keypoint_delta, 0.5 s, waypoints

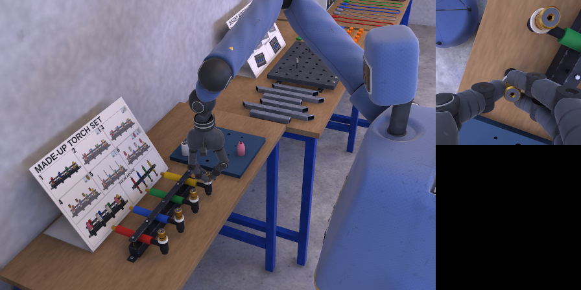R -76 914 1130, 1 100 0, -99 1 11, 4, tips 0 -14 176, 15 7 176, -15 18 178. Base. Camera 998, -3 58 81, 100 5 0

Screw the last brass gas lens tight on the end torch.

R499499502509500499490500501t500496500i500506500m500506500 B500500500
